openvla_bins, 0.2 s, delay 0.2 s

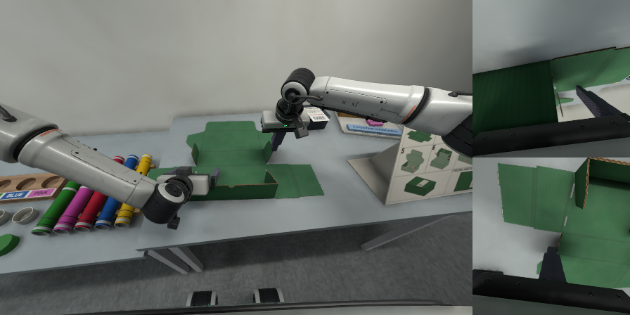R 140 -39 589, 0 48 88, -100 3 -2, 0. L -137 49 566, 2 -15 99, -100 -1 1, 128. Base. Camera 467, 0 -68 -73

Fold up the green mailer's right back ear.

114 135 137 106 128 128 0 128 128 128 128 128 128 255 128 128 128
